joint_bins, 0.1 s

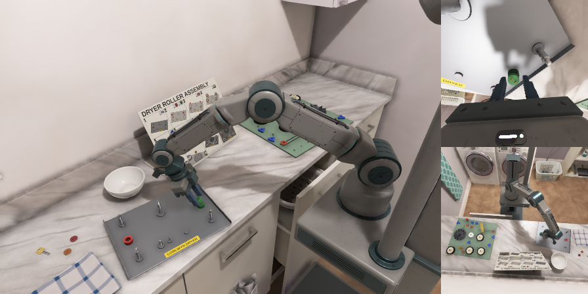R joints -36 55 7 71 -8 77 10, 489 348 46, -27 -29 -92, 58 -81 9, 35. Torso joints 605. Base. Camera -138 802 821, 60 -55 -59, -70 -72 -4

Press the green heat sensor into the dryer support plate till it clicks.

127 132 128 122 128 134 128 82 128 128 128 128
